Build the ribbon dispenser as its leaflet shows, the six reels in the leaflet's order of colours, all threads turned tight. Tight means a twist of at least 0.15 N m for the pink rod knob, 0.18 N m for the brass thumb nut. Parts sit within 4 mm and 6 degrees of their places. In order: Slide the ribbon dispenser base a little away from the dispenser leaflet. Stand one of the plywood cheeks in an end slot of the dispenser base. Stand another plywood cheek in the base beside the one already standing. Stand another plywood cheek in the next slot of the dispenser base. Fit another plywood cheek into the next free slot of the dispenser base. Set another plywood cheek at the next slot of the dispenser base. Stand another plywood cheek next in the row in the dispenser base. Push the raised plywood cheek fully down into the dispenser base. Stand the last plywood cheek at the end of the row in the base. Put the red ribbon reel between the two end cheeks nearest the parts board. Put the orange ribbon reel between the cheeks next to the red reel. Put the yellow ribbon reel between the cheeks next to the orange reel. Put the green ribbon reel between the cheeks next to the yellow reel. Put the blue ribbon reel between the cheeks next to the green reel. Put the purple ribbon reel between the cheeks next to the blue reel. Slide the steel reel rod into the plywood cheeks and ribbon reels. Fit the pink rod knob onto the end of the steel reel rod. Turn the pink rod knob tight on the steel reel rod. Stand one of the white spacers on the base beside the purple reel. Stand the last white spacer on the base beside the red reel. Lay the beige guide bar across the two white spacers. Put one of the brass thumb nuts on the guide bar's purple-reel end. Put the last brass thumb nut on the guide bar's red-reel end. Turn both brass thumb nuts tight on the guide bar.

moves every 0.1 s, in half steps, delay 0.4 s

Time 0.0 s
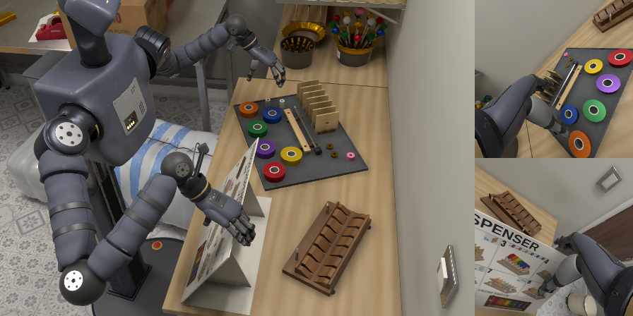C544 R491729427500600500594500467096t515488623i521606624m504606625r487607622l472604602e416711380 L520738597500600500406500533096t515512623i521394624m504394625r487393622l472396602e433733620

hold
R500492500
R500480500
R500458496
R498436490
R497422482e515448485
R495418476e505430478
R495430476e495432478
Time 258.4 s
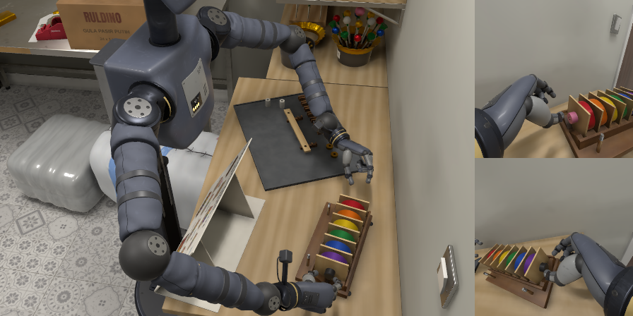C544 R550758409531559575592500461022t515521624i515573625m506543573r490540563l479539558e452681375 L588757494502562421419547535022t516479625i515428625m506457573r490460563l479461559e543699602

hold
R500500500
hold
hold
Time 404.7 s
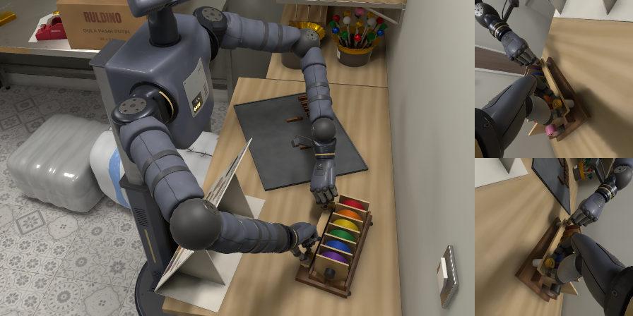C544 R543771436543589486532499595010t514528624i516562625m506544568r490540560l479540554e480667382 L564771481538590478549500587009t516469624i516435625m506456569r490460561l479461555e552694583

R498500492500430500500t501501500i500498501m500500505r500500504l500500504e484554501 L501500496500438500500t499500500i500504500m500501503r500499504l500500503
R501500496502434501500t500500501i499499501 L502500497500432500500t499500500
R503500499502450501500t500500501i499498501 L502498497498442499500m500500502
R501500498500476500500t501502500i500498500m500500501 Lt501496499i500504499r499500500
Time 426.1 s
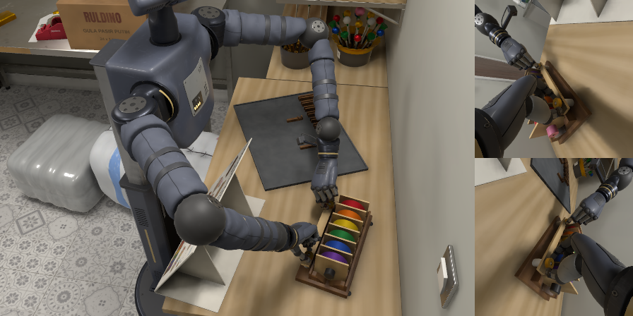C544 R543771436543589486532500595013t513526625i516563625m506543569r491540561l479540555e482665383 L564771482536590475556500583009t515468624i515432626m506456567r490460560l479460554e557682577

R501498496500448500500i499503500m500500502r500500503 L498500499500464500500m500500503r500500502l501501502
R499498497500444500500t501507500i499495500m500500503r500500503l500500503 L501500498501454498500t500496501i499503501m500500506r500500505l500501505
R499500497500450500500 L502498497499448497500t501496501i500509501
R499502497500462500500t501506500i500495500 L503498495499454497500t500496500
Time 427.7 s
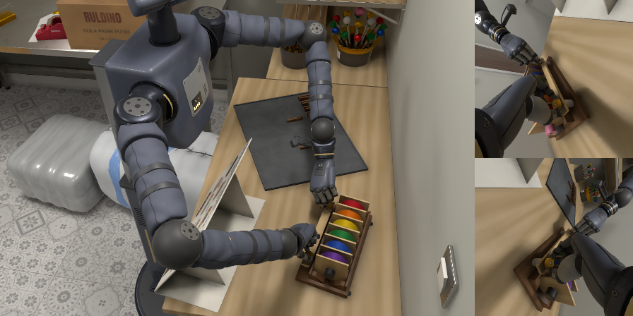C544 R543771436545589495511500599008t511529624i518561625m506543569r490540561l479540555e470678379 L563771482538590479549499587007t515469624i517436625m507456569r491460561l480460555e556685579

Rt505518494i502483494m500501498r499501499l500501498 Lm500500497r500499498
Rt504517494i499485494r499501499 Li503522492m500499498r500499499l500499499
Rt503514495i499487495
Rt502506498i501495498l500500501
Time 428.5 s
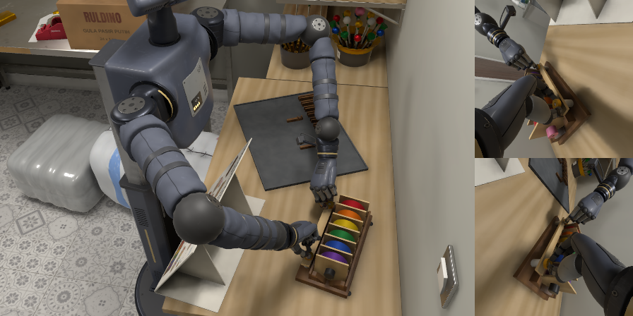C544 R543770436543589486533499594001t512534623i517556624m506544563r490541557l478542551e482665383 L564771482536590475557500582008t516468624i515435625m507455563r490458557l478459551e558679575

Rt502488501i501511501m500500504r500500502l501499502
Rt503486502i498513502m500500506l501499504
Rt505484502i497508501m500500506r499501505l500499503
Rt504491501i497503500m500500506r499500504
R500500500t501500501r500499503l500500502
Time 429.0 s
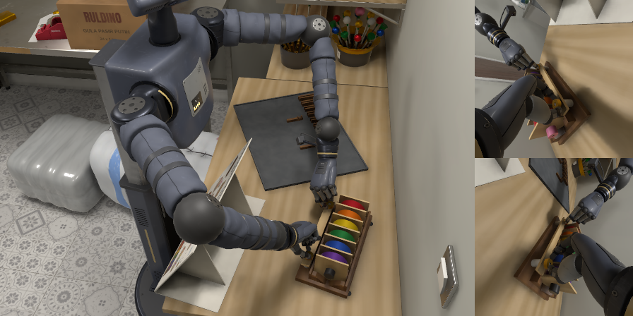C544 R543770436543589485533499594004t511533622i519561624m506543564r491540558l478541552e482665383 L564771482536590475557500582008t516468624i515435625m507455562r490458556l478459551e558679575

Rt500504500i499500500m500500503r500499503
Rt499504500r500500502
Rr500500502l500500502
hold
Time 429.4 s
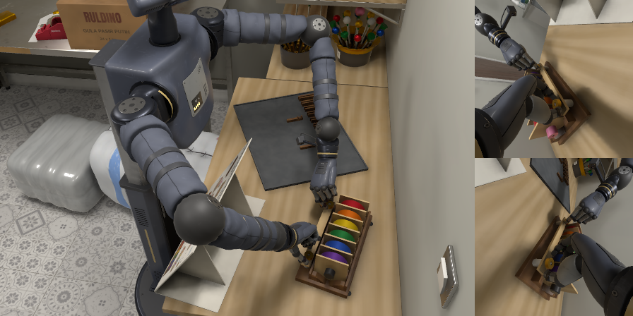C544 R543771436542589485533500594024t516518624i516572625m506543571r490541562l478539555e482665383 L564771482536590475557500582008t516468624i515435625m507455562r490458556l478459551e558679575

Rt500502500i500498500r500500501l501500502 Lt500484494i503518494r500499500
Rt500505499i500495499 Lt500493498i501508498
R500500500500498500500t500502500i500498500 L503498499500498500500t500501500i500499500r500501500
R500500500500482500500 Lt500502500i500498500r500501500
R500502500500464500500e440564474 Lt500503500i500498500
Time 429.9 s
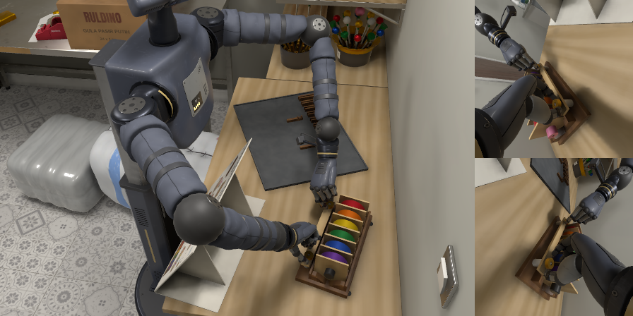C544 R543771436542589485533500594021t515521625i516572625m506543574r490540566l478539558e482665383 L564771482536590475557500582008t516468624i515435625m507455562r490458556l478459551e558679575

R498502492499444502500e437582479 Lt500504500i500497500
R500500490500430500500i500498500 L499500497t499499501i500501500m500501508r500501507l501502506
R500498493500440500500i500495500 L493504493499496502500t500495499i501507498m499501511r500502509l501502508e507472468
R501498498500464500500 L495502497499490502500t501485496i502516496m500501507r500501506l501501505
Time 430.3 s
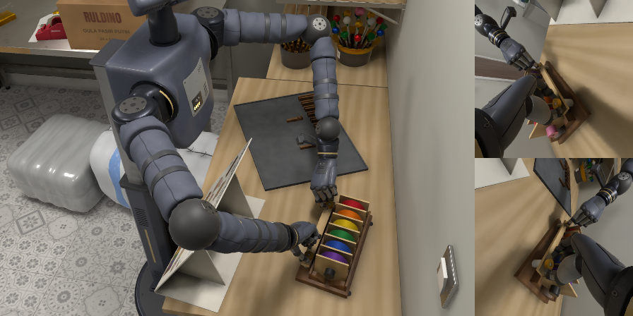C544 R543771436543589489524500597018t515523624i516570625m506543574r490540566l479540559e479668382 L564771482536590476557500582011t516470624i515432626m507455562r490458556l478459551e558678574

R502498501500478500500i500495500 L500498500499488502500t502477492i503521493m500500499r499499499l500499499e509426431
R499500497500482500500i500495500e505502503 L502498501500486500500i503519494m500500497r500500497l500500497e502456455
R499498497500482500500t500506499i500495499 L500498500501484498500m500500497r500500497l500500498e500476476
R500500500500482500500t501515497i501488496m500500497r500500498l500500498 L502498501501484498500t502481494i502517494m500500497r500500497l500499498
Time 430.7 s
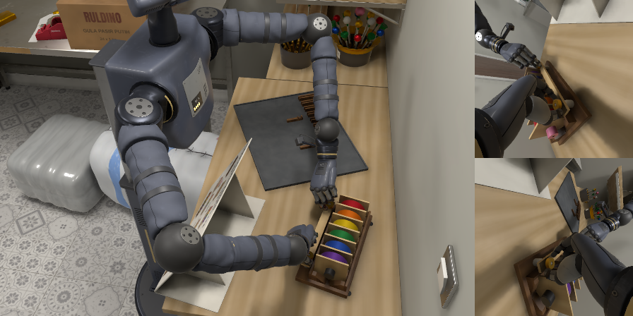C544 R543771436544589507482501598017t515523625i516567626m506543574r490540566l479540559e471682379 L563771481537590476555500584011t515472625i516435625m506457571r491460563l479461558e558676572

R503500502500486500500t502522494i503481493r500500497 L503500502500488500500t501488497i500510497m500500497l501499498
R502500501t501519495m500500497l500500497 Lt501492498i499508498m500500497r500499497l500499498
R502500501500508500500t501521494i503482493m500500497r500500497 L503500499500508500500t501490497i500511497m500500497l500499498
R502500504500528500500t501521493i503481492m500500497r500500497l501500498e488486492 L500500500500530500500t502487496i502514496m500499498r500499498l500500498
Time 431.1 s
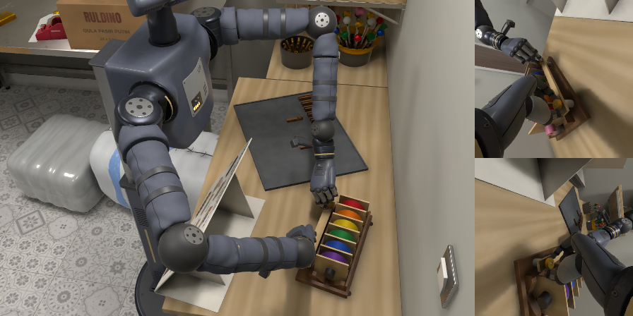C544 R543771435543589513469501595012t515526624i516563626m506543574r490540566l479540559e472683381 L563771481539590480546500589008t515469624i517436625m506456568r490460561l479460555e559665561

R501500506500548500500m500500497r500500497l501501498 L503500502500544500500t501483495i502516495m500499498l500499498e491598598
R503500507500562500500m500500497r500500497l501501498 L507500507500542500500t501479493i503516494r499499499
R503500507500568500500 L505500506500532500500t501477492i503517493m500499499r499499499
R503500509503562499500i503482493m500500497r500501497l500500498 L505500503500528500500t501480493e490542522
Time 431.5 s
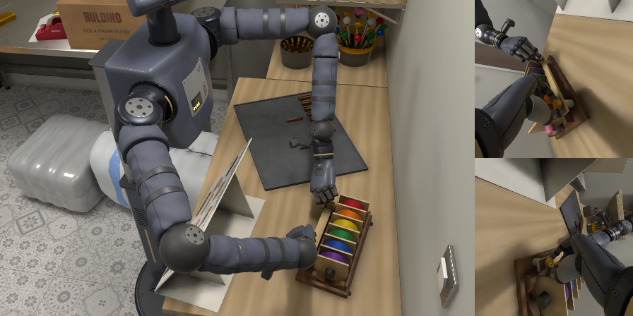C544 R542771435543589513470500595009t515528624i516561625m507543570r490540562l479540556e473683381 L563771481539590479547500588009t516470624i515436625m507456564r490459558l478459553e559664560

R504498508504552498500t502517495i502485495e572420525 L504500501500526500500t500484495i502516495
R503498502501532498500t501507499i500495499m500500499r499500500l500500499e554444525 Lt500494499i500506499e497512501
R503500499500510500500t501500500i500501500m500500502r500499502l500500501 Lt499500500i499499500m500501500
R500500500500484500500t500499500i500502500 L500500500500496500500t500502500i500498500
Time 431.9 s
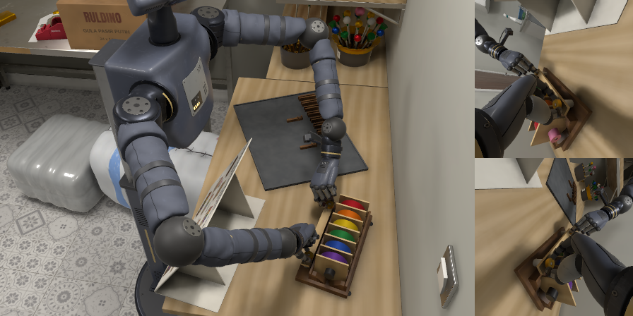C544 R542771436544590493514501599009t514528624i516561624m507543567r490540559l479541554e472677379 L564771482532590470569500572008t516469624i517436625m506455563r490458556l478458551e557681576

R501500496500462500500t500498500i500504500 L501500498500490500500t500503500i500498500
R500504490497444501500t500499499i500505500e434584479 L499500497500484500500t500503500i500498500
R499502487497430501500t500503500i499501501m499500507r499501506l500499506e465568495 L498500499500482500500t499498500i499498500m500501509r500502508l501503507
R501498496500428500500t500502500i499498501e502544508 L499500502500484500500t499495499i499504499m500501511r500502510l501503508
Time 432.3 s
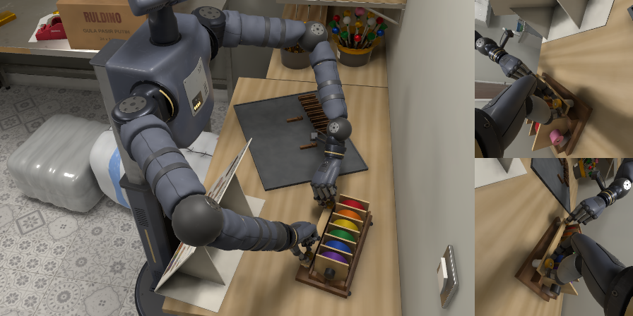C544 R543771437543589487530500595013t514525625i516561625m507543566r490540559l479540553e481666383 L564771482529590467576500566010t516470624i516434625m506455562r490458556l478458551e556685576

R501498498502438501500t500501500 L501502503500486500500t500488497i501511497m500500507r500501506l501502505
R501500498502460501500t500503500 Lt501484495i502516496m500499499r500499498l500499499
R500500500500486500500t501511498i502491497m500500499r500500499l501500499 Lm500500497r500500497l501500497
R499500502500518500500t502519495i503483494m500500497r500500497l501500497 L500500500500506500500i502515496m500500497r500500497l501499498
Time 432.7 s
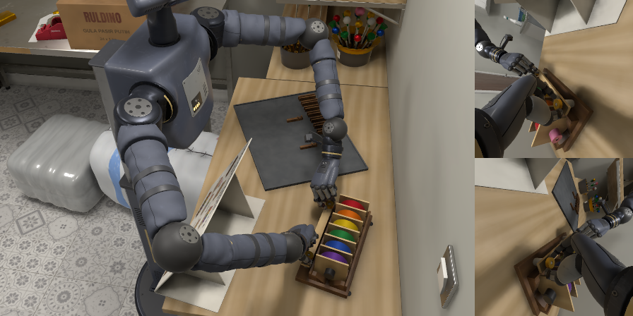C544 R543771435545589505488501599015t515524624i516565625m506543570r490540563l479540557e470680379 L564771482532590470568500574012t516472624i516432625m507457567r490459560l479460554e557682576

R498500503500542500500t502524492i504478491e479484488 L502500501500514500500t502484495i502516495m500500497r500499497l501499498
R497500505500558500500m500500497r500500497l501500497 L502500501500522500500t502483494i502517494m500500497r500499497l500500498
R498500506500566500500m500500497r500500497 L502500501500530500500m500500497l500500498
R500502507502564501500t506521493m500500497l500500498 L502500501500534500500t501483494i503518494m500500497r500499497l500500498
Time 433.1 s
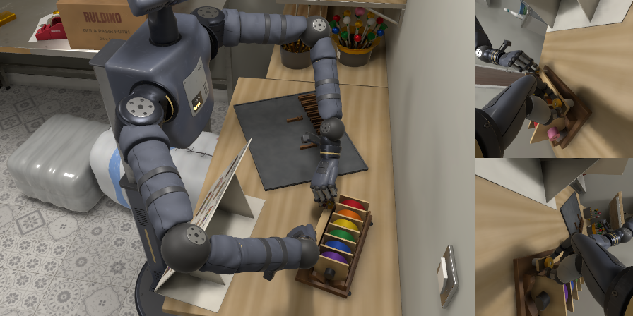C544 R543771436542589515466501594011t515527624i516562625m506543573r490540565l479539559e473684381 L564771482534590472565500576008t515468624i516434625m507456569r490459561l479460556e558679575

R502502508503556499500t506517495m500500497r500500497l500500498 L502500501500534500500l500499498
R501502503503542499500t505510497i501489496m500500499r500500499l500500499e573422528 L503500499500526500500t500490497i502510497m500500499r500500499l500500499e497512493
R499502494500522500500t502503499i500501500m500500501r500500501l500500501 Lt500498500i499501500m500500501r500501501l500500501
R496504495499500502500t500500499i500506502m500500502 L498500499502496501500t500501500i499498500m500500502
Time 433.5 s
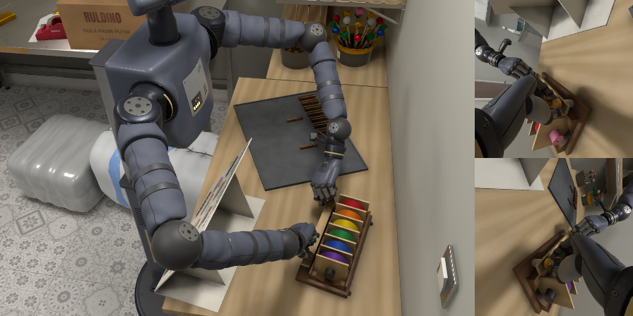C544 R543771436545589496508501600002t510534622i517559624m506544569r490540561l479540556e470679379 L564771482528590466577500563007t516467623i515435625m507456565r490459559l479460553e556685577

R495506497499476502500t500498500i500506502 L497500498502476501500t500503500i499498500r500500501
R497506493499454502500t500496500i500506501e432578472 L496500495500460500500i500498500
R497504486497436501500t501495500i499507500m500500501r500500501l501500501 L496500495500454500500
R501502488500432500500t506497502i498501500m500500505r500500505l500499504e474564499 L498500496500454500500t499502501i500503501m499500509r500501508l501502507e518432474
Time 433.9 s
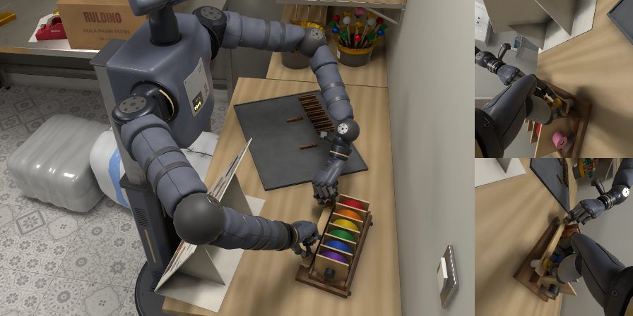C544 R543770437543589486531500595002t510533622i517557623m506544568r490540561l479540555e481665383 L564771482523590462586500552008t516468624i515433625m507456564r490459558l478459552e555689576

R503502492503450499500t506506500i500491498m500500503r500501503l500500502e503532507 L498500496500458500500
R503500499503468499500t505513498i501485496m500500499r500501499l500500499e510514507 L498500496500464500500i500504500
R500502500500476500500t502507499i500493498r500500497 L498500496499466502500t499498499i500503499
R498504499499478502500t502504500i500496499m500500497r500500497l501501498 L501498498500466500500t500488497i501512497m500500499r500500499l500499499e500444430
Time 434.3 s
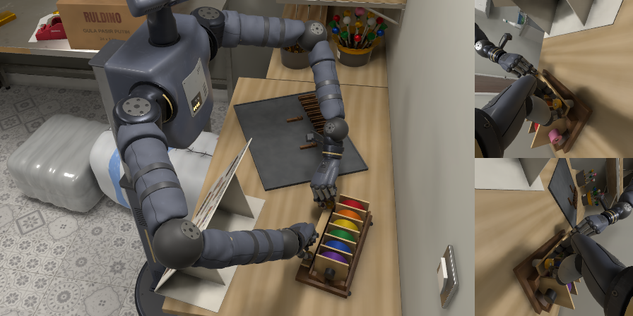C544 R542771436545590501496501600008t510531622i517564624m506543570r490540562l479540556e471678379 L564771482532590470568500574012t516471624i515431625m507456566r490459558l478459553e556684577

R499506497499480502500 L503498499501468498500t502480494i503519494m500500497r500500497l501500497e498470457
R501506498500486500500 L503500502501478498500t503476492i504522492
R500506500500496500500 L503502502500494500500m500500497r500500497l501500497
R499506502499518502500t502502500i501496499 L501502503500526500500t502480493i503523491m500500497r500500497
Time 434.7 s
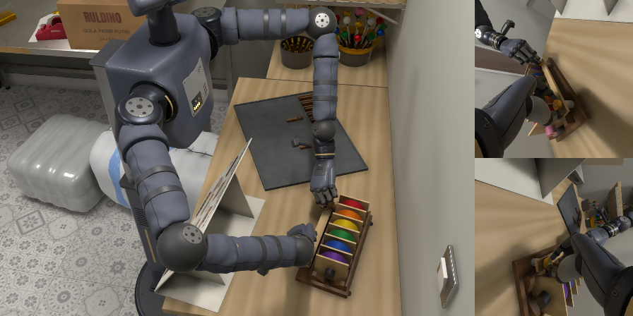C544 R543770436543589512472500596003t513533623i516560624m506543570r490540562l478539556e472682380 L563771481538590480546501589012t515473624i515435625m506457574r490460566l479461560e559666562

R499506504499542502500 L501502503500558500500m500500497l500500497
R498506506500560500500t502503500 L503502507500556500500t502479493m500500497r500500497l500500498
R499508504500568500500e500462493 L506502509500534500500t503476492i503519492m500500497l500500498
R500506507502566501500m500500501 L505502503500520500500t503478493i503521492m500500497r500499497l500499498
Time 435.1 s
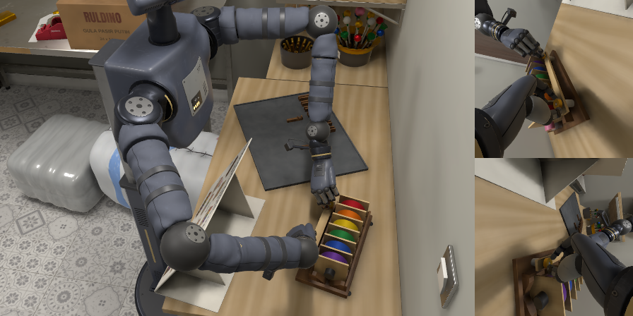C544 R543770436543589515466500594003t513534623i516560624m506544569r490541561l479540556e474683381 L564771481541590484537500593008t515469624i517436625m506457571r490460563l479461556e559662557

R500504507504560501500i500497499 L503502502502516501500e495522514
R501504503503544499500e564434527 L503502502502512501500t503480493i503523491m500500497r500499498l500499498e499508502
R498504499t505505499i500497500 L502500501500506500500
R497506498499506502500i500498500 Li503522492m500499498r499499498l500499499
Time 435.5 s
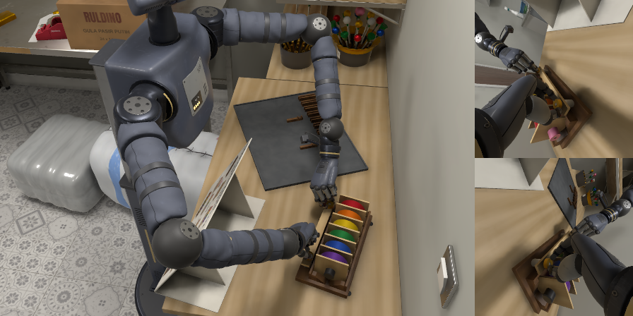C544 R543770436545589495508501600002t511534623i516559624m506543569r490541561l479540556e470678379 L564771482534590471565500576008t515469624i516436625m506456567r490460559l479461554e558677573

Rt504504499i500497500 L502502501500500500500
L502502501
Ri501495499
Rt502501500i500498499 Lt501490497i502512496r500499500
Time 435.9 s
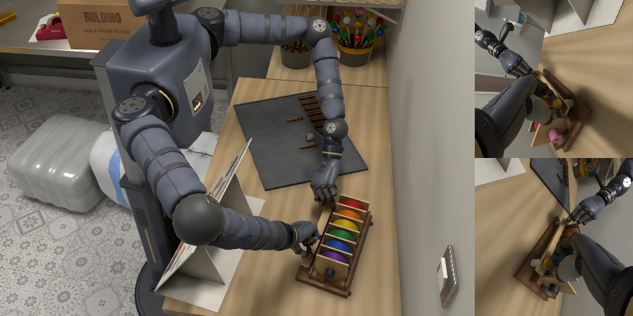C544 R543770436543589486532500595002t511534623i516558624m506543570r490541561l479540556e481665383 L564771482531590469570500571008t515469624i516436625m506456564r490459557l479460552e558679574

R497506498t500501500i500501500 L499500502t500501500i500501500r501500500
R496506499502488501500t500499500i500502500 L499500502500494500500t500502500i500499500r500501500
R497506498502470501500t500497500i500503500 L498500499500486500500t500503500i500498500r500501500
R498506492499452502500t501496500i500504500e432580475 L497500498500480500500t500504500i500498499
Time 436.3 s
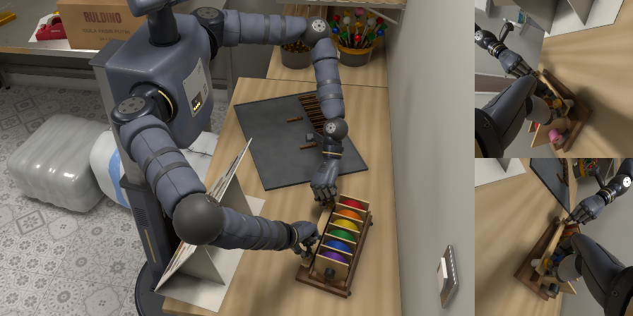C544 R543770436543589486532500595002t511534623i516558624m506543570r490541561l479540556e482665383 L564771482531590469570500571008t515469624i515436625m506456563r490458556l478459551e558680574

R497506486497436501500t503493500i499507500m500500501r500500501l500500501 L498500496500476500500i500497500
R500504490500428500500t505499501i499501500m500500504r500500505l500499504 L499500497500474500500t500496500i500505500m500501511r500501510l501502508
R501504491500432500500t506508499i501491498m500500502r500500503l500499502e514534512 L501502498500476500500t500496500i500504500
R505504493500450500500t506516496i503482495m500500498r500501499l500500499 L501502498500484500500i500506500
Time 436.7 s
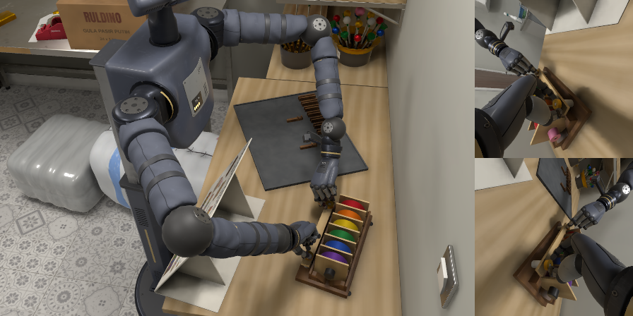C544 R543770437544590492518500598005t510533623i516561624m506544570r490541561l479540556e476671380 L564771482533590471565500576012t515472624i515433625m506455563r490459556l478459551e558678574

R503504499502476501500t505519494i503481493r500500497 Lt500497501i500501500
R501506503502504501500m500500497r500500497 L503500499500506500500t501495499i501507498r500500499
R499508504499530502500m500500497r500500497l501501498 L503500499500520500500t501488497i502514496m500500497r500500497l500500498
R500508507499552502500m500500497l501501498 L503502502500532500500t502480493i504521493
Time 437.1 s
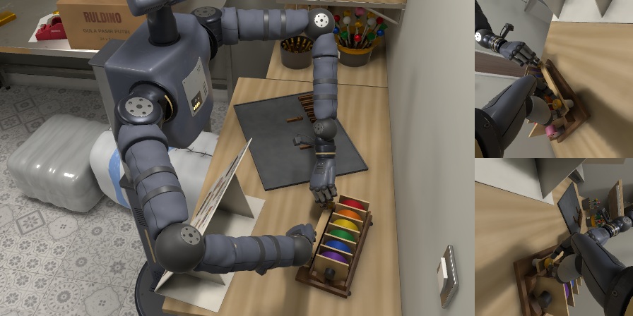C544 R542770435543589512471501596003t513534623i516561624m506543573r490540565l479539558e471683380 L563771482538590478551500586010t515470624i515434626m506457573r490460565l479461558e559669567

R500508507500564500500m500500497r500500497l501501498e488472489 L505502503500542500500t501478492i503521493m500500497r500500497l501500497e485574553
R503508507502566501500i503486495m500500497r500501497l500500498e518446498 L507500505500548500500t501477491i503521492m500500497r500500497
R502508508504560501500 L506500502499548502500t501478492m500500497l501499498
R501506506503550499500i502486495m500500498l500500498e572424525 L506502502499544502500t501483494i503518494r500500498l500500498
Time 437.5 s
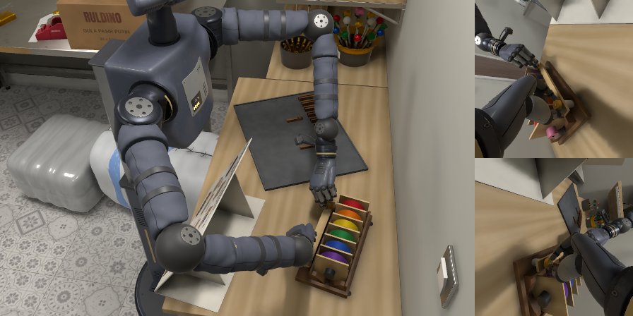C544 R542770436544589509479501598001t513535623i516558623m506544568r490541561l479540555e471683380 L563771482536590475558500581008t516470624i515437625m506457572r490460564l479461558e559671568

R500506500500532500500t504513495i501492497m500500501r500499500l501500500 L503502499500528500500t500494498i501507498m500500501r500500501l500501500
R499506497499510502500t503501499i499504501m500501504r500499502l501498503 L502500497500508500500t500501500i500499500m500500502l500501501
R498506499501484503500t503491501i499512502m500500505r500499507l500499506 L499500497500484500500t500502500i500498500
R498508496501464503500t502489501i498514502m500498505l500499505 L498500496500464500500t500503500i500497500e505474506
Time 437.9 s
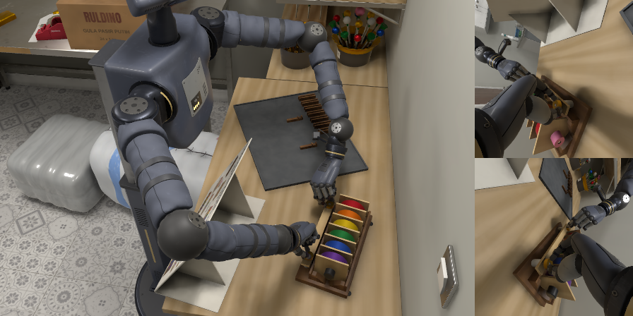C544 R543770436544589490523499597002t513533623i517557623m507544565r490542558l479541553e474672380 L564771482525590464582500558006t516468624i515437625m506456569r490460561l479460555e556685576

R498508489499444502500t502489502i498512502m500498505e434586479 L496502495502452501500t500504500i500497500
R499506484498428499500t502500502i499499501m500500505r500500503l500500502e465574495 L497502493502444501500t499498501i499500500m500500504r500500504l500500504
R502506487500428500500t502501502e500548507 L497502493500450500500t500493499i501508498m500500503r500500503l500500503
R504506491502438501500t502502501i501493499e524528514 L501500496500460500500t501484496i502516495m500500499r500499500l500499500
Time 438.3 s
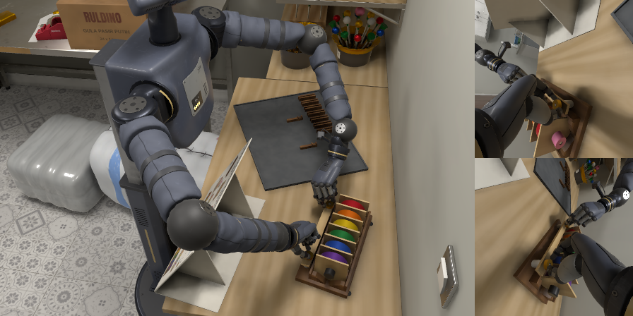C544 R543770437543590490523500597008t513531623i516563624m507544569r490540562l479539556e479668382 L564771482525590464582500558010t516470624i515434625m506456570r490460562l479461556e556687576

R503508495502462501500t502499500e521518512 L503500499500476500500t502478492i504523492r500500497l501500497
R503508499502488501500t502505499i501490498m500500499r500500499l500500499 L503500499500494500500i503521493m500500497r500500497l501500497
R499508504500518500500t503512496i502484495m500500497r500500497l500500497 L502498501500512500500m500500497r500500497l501499498
R500506507500542500500t503514496i502483495l501500497 L503500502500526500500m500500497r500500497l500500498
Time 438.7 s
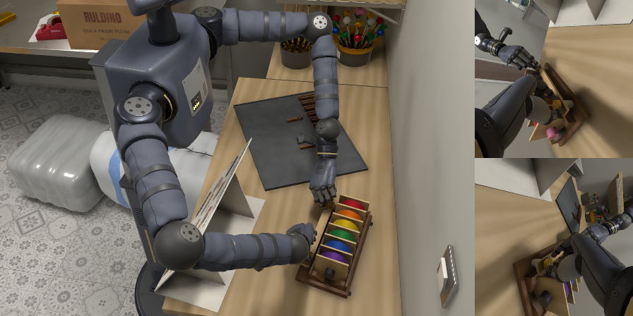C544 R542770436544589510476501597007t514533624i515567626m507543574r490540566l479539559e471681380 L563771482536590476556500583009t515470624i515435625m506457573r490460565l479461559e559674570

R500506507502560501500t503509498i501491497m500500497r500500497e481482489 L505500503500540500500m500500497l500500498
R500508507501568503500t503508498i501495499m500500497r500500497l501501498 L507500505500548500500m500500497r500500497l500500498
R500508507502566501500t503509497i501495498m500500497 L508500503498550499500e484564523
R500508507503558499500t503511497i501494498l500500498 L507500500498548499500i503518493m500500498l500500498e491538499
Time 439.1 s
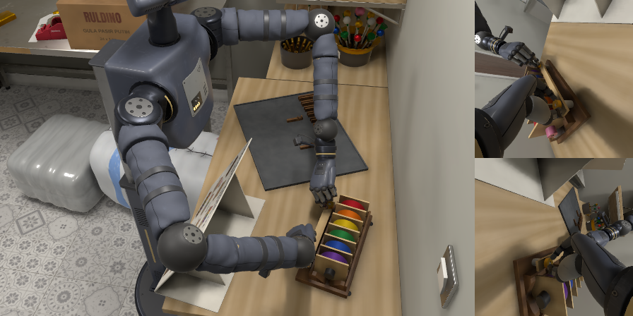C544 R542770436544589511474501597002t513535623i516559624m507543572r490540564l478539557e472682380 L563771482536590476555500583008t515469624i515436625m507456569r490460561l479461556e559669567

R499508502502540501500t503509498i500497499l500500499e566436528 L506500499499536502500t499492498i501509498l500500499
Rt504501499i500505501m499500502r500500502l500500502 L504500498499516502500t499501500i500499500m500500501r500500501l500500501
R497506498499492502500t504493500i499512502m499500505r499501504l500498503 L501500496500492500500t499502500i500499500
R497508498500470500500t503490501i499514502r499500504 L499500494501472498500t498504500i500498499
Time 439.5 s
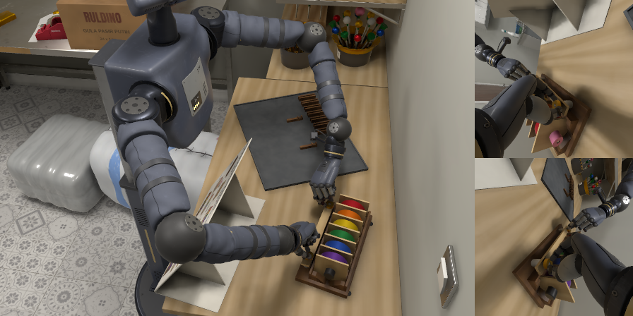C544 R543770436544589491520500598001t512533624i516556623m507543569r491540561l479540555e473674379 L563771482527590465580500560005t517467623i515437625m507456566r491460559l479460553e556686577

R498508492499448502500t503489501i498513502m500500502l500499503e434582476 L498500496500456500500t499505500i500497500
R496506485499432502500t504494502i499502501m500500502r500500502e452578489 L497500493500444500500t498503501i500498501m500500503r500500502l500500502
R500506486500428500500t503501501i500496500l500501502e486556503 L497502493500446500500t499494499i501507499m499500507r499500506l500500505
R503506488502434501500t502501502i500494500 L497500493500456500500t500484497i502516496m500500504r499499503l500500503
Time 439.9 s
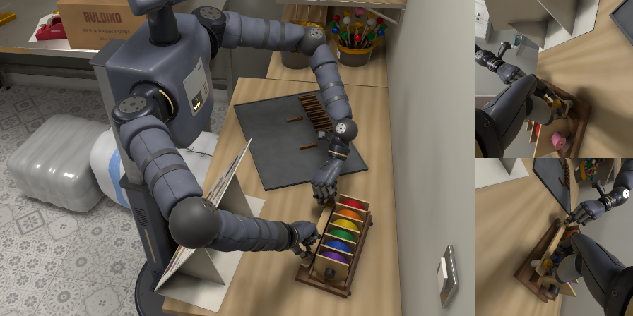C544 R543770437544589489525500597007t512531623i516563624m506543572r490540564l479539557e480667382 L564771482524590464583500556008t518469623i515435625m507456566r491460559l479461554e555688576

R505506493502454501500t501501501i500494500 L502500497500472500500t501477493i503522492m500499499r500499499l500499499
Rt501500501i500495500 L504500501m500500497l501499498
R501508503500510500500t502500500i501495499 L503500499499506502500t502478492i503520493m500500497r500500497l501499498
R501508506500536500500t503508498i502489497m500500498r500500498l501500498 L503500499499522502500m500500497r500500497l501499498
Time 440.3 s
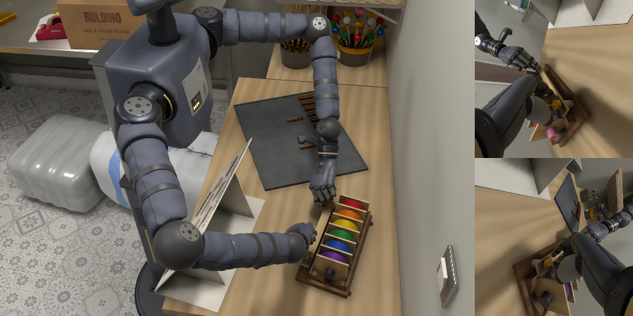C544 R542770436544589508479501598009t514531623i515568626m506543574r490540566l478539559e471680379 L563771482536590475557500582010t516470624i516435625m506457571r490460563l478461557e558676572

R500508507499554502500t503510497i502488496m500500497r500500497e481482489 L508500503500536500500i503518494m500500497e483598581
R501508506501566503500t503505499i500495498m500500497l501500497e496464492 L511500502499546497500t500479493m500500497r500499497l500500498e478594560
R501508506502568501500t503505499i500497499m500500497r500500497e527442504 L511500502498552499500e480576532
R500506507503562499500t504505499l500501498e561422520 L509500501499550502500t498481493i503519493m500499498r500499498l500500498e488540511
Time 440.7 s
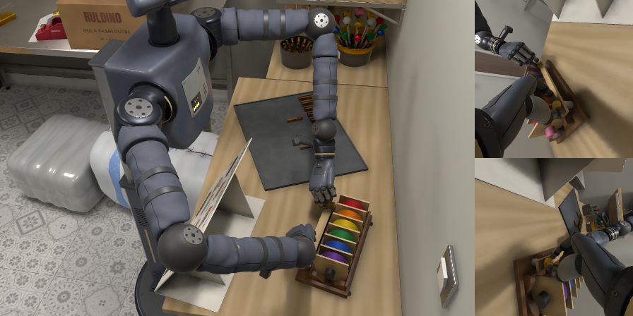C544 R542770435544589512472501596004t513533623i516562625m506543574r490540566l478539560e473683380 L563771482536590477554500584006t517468624i515438624m507456568r490459561l479460555e559668565

R501504503503546499500e567430526 L507500500499542502500e492532490
R501506496499526502500t504507499i500496499
Rt504505499i500496499 L505500496498508499500m500499499r499499499l500499499
L505498493t498481494i503519493
